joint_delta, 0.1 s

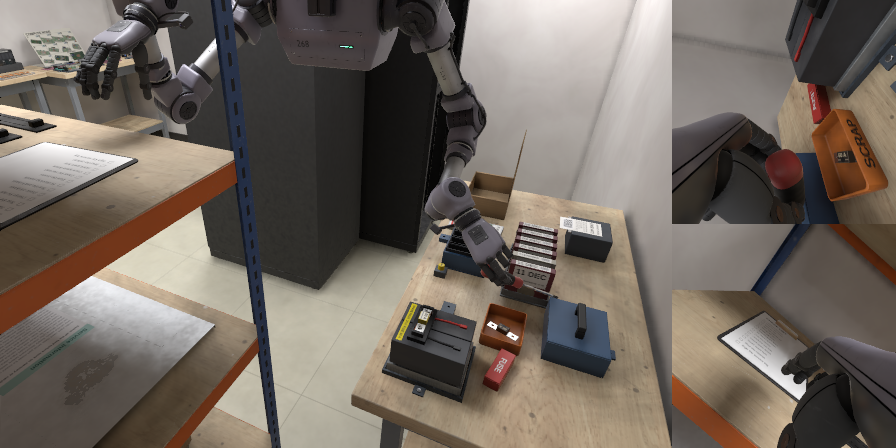R joints 38 23 123 -155 106 -170, 536 -224 543, 26 -1 -97, 97 5 26, 96, tips 15 -12 123, 26 105 124, 5 106 125, -16 106 122, -40 102 103. L joints -31 23 97 -43 -54 43, 262 528 131, -19 65 -74, -95 -32 -4, 25, tips 15 -27 124, 22 -67 125, 5 -66 125, -12 -43 56, -28 -40 51. Torso joints 749. Base. Camera 1144 476 755, -79 -33 -52, -39 92 0

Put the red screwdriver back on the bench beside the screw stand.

L483420457321543529485t505464485i499518494m500517492r500500500l500500500 B500500500
